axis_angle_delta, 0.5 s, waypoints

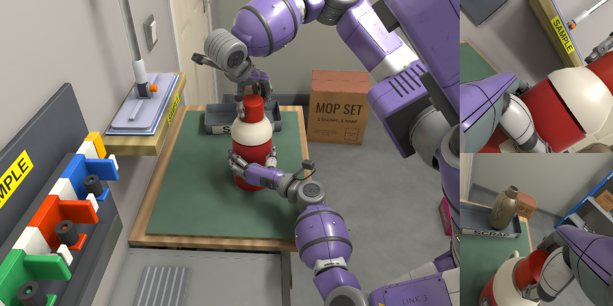R 428 -356 1088, 0 0 -100, -63 -78 0, 54, tips 15 12 124, 21 80 125, 4 82 125, -13 75 121. L 424 -344 951, 11 -99 0, -99 -11 0, 96, tips 15 13 123, 21 -106 124, 4 -105 126, -13 -105 122. Base. Camera 494 434 1575, -1 -78 -63, -100 5 -5

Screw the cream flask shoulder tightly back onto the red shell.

right position: -0.5 -0.2 -0.1; rotation: 0.00 0.00 -1.00 56.6; gripper: 3.9; thumb: 0.3 4.3 -1.3; index: -0.1 -2.6 -0.6; middle: 0.1 -1.6 -0.4; ring: 0.1 -0.5 -0.1
left position: 0.0 0.0 0.0; rotation: 0.42 0.69 0.59 0.2; gripper: 8.9; thumb: -0.2 -3.6 0.2; index: 0.0 2.6 0.5; middle: 0.1 2.2 0.1; ring: 0.0 1.2 0.2
base: 0.0 0.0 0.0
